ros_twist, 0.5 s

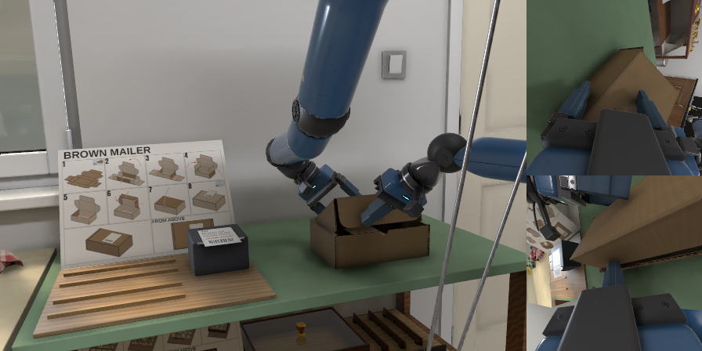R 417 49 111, 62 41 -67, -1 -85 -53, 0. L 563 25 89, -23 -69 -69, -57 -48 67, 85. Base. Camera -428 517 376, 95 -27 -17, -28 -96 -4

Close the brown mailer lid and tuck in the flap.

right_twist: {linear: {x: -0.010, y: -0.011, z: -0.033}, angular: {x: 0.00, y: 0.00, z: 0.00}}
right_gripper: {position: 0.000}
left_twist: {linear: {x: 0.000, y: 0.001, z: -0.025}, angular: {x: 0.00, y: 0.00, z: 0.00}}
left_gripper: {position: 0.084}
cmd_vel: {linear: {x: 0.000, y: 0.000}, angular: {z: 0.000}}
